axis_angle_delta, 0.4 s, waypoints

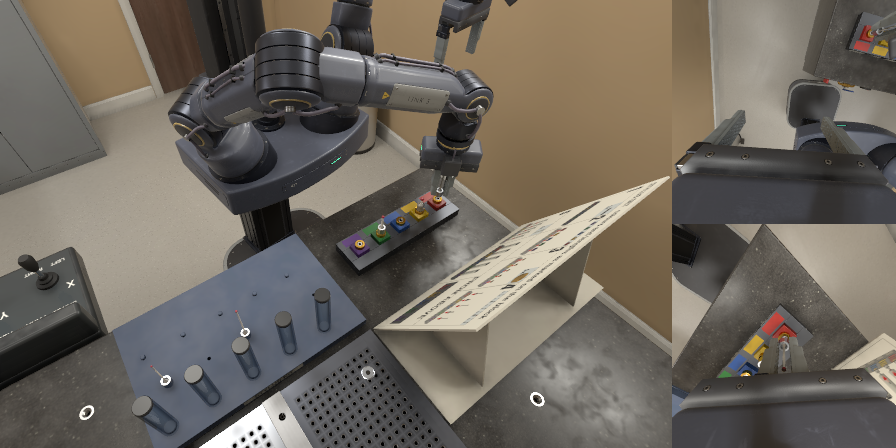R 468 100 72, 0 0 -100, 76 65 0, 15. L 311 302 239, 0 0 -100, 0 -100 0, 110. Base. Camera 762 -464 664, -48 43 -77, 67 74 0

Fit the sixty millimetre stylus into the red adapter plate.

right position: 0.1 0.0 -0.8; rotation: 0.85 -0.52 0.10 0.1; gripper: 0.0
left position: 0.0 0.0 0.0; rotation: 0.69 -0.72 0.02 0.1
base: 0.0 0.0 0.0
